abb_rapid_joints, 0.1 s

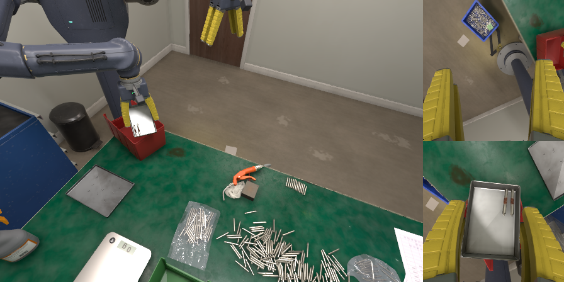R joints 84 0 -97 100 -139 102 63, 481 147 200, 16 3 -99, 14 -99 -1, 82. L joints 143 -11 122 122 29 64 106, 392 466 446, 0 0 -100, 41 -91 0, 110. Camera 1088 218 756, -62 22 -76, 26 96 7
T_ROB_R: MoveAbsJ [83.7,-0.5,-96.8,100.2,-138.6,102.3,62.7], vmax, fine, tool0;
T_ROB_R: g_MoveTo 81.8;
T_ROB_L: MoveAbsJ [142.8,-11.1,122.4,121.8,29.1,64.2,106.1], vmax, fine, tool0;
T_ROB_L: g_MoveTo 110.1;

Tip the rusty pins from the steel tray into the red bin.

T_ROB_R: MoveAbsJ [82.2,-0.7,-94.3,101.8,-134.6,106.6,68.0], vmax, fine, tool0;
T_ROB_R: g_MoveTo 72.4;
T_ROB_L: g_MoveTo 110.2;
